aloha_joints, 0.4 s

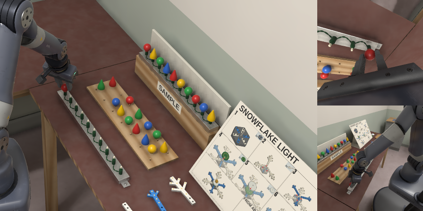R joints -51 35 99 0 27 0, 361 368 865, 20 25 -95, -77 64 0, 28. Torso joints 460. Camera 72 -1093 2113, 31 68 -66, 94 -32 11
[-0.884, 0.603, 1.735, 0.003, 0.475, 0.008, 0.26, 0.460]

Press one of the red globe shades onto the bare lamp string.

[-0.883, 0.635, 1.745, 0.003, 0.432, 0.007, 0.00, 0.460]
